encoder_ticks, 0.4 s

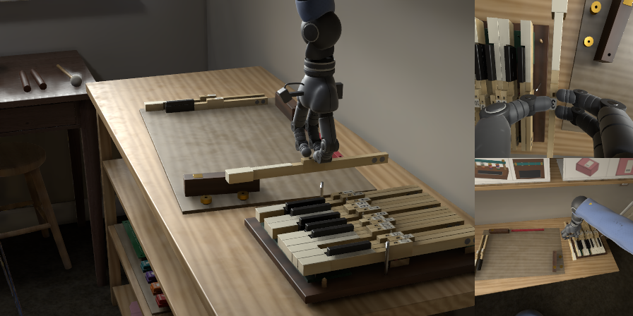R joints 115 52 -129 87 -72 16 33, 808 -532 119, -1 1 -100, 2 100 1, 6, tips 0 -15 159, 15 13 160, -15 13 160. Torso joints 677. Base. Camera 173 -1884 714, 30 88 -37, 94 -33 -1
3356,2645,582,3040,1227,2231,2423,6,0,-15,159,15,13,160,-15,13,160,677,0,0,2048

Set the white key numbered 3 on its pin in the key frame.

3348,2652,555,2939,1230,2253,2319,0,0,-7,155,15,7,158,-15,7,158,678,0,0,2048
